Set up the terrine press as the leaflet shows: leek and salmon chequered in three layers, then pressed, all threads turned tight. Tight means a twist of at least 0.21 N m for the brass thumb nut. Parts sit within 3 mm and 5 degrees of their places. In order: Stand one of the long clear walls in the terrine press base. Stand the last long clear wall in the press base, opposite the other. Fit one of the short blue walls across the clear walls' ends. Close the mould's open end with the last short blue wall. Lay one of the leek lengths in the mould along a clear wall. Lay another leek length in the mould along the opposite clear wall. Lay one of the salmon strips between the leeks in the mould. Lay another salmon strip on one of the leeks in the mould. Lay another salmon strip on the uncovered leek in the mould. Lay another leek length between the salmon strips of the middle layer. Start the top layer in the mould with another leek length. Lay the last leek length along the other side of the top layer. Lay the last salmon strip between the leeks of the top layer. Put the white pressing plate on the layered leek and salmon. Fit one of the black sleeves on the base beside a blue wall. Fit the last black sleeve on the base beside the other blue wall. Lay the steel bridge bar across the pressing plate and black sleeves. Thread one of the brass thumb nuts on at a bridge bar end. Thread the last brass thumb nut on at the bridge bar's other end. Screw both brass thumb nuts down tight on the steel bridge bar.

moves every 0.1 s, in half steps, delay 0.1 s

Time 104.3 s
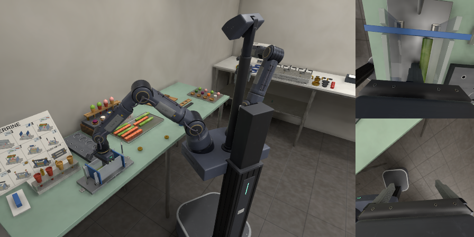C530 R627645645500600500590500544110e640574569 L409715479500600500418500558000e463600486

hold
hold
L501486498
L501468498
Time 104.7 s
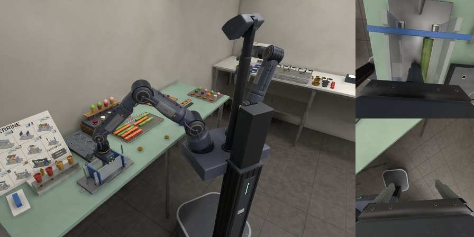C530 R627645645500600500590500544110e640574569 L409714479500600500418500558000e463600486

L502440501
L504418501
L505406510
L506406525
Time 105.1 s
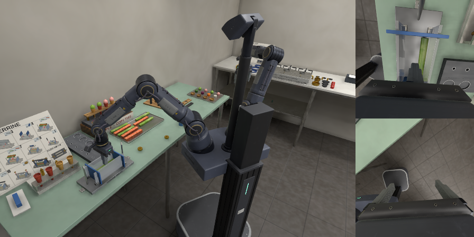C530 R627645645500600500590500544110e640574569 L409698480500600500418500558000e470592488

L512424552
L519442576500500500530
L522452592
L521460595
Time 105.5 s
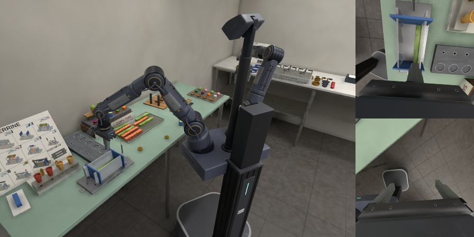C530 R627645645500600500590500544110e640574569 L412684495499600500418500558000e479584493

L522476598
L522490600
L523502601
L523508601
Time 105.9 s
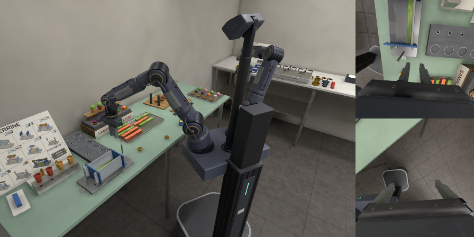C530 R627645645500600500590500544110e640574569 L417681517500600499418500558030e481582497

L523512601e484508518
L522514598
L523514601
L523512601
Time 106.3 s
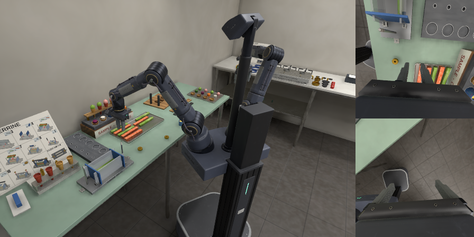C530 R627645645500600500590500544110e640574569 L421685539500600499418500558030e477584503

L523512601
L522512598
L523512596
L522512598
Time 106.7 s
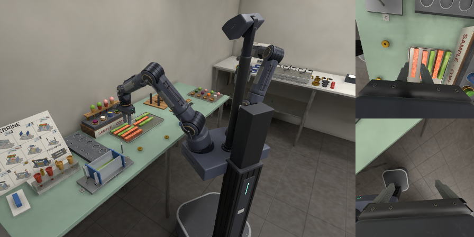C530 R627645645500600500590500544110e640574569 L426688561500600499418500557030e472588513

L522512598
L522512598
L524512599
L522514598e486538561
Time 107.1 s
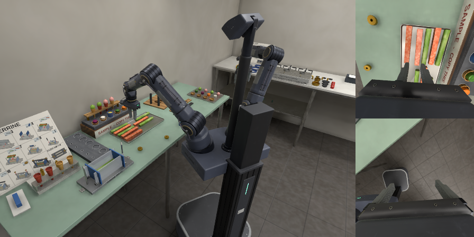C530 R627645645500600500590500544110e640574569 L431691584500600499418500558030e469594527

L522514598
L522512598
L523512601
L522514600
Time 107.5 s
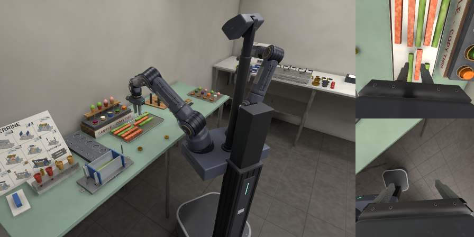C530 R627645645500600500590500544110e640574568 L436694606500600499418500558030e468604542

L521512595
L523512596
L522512594
L517512582
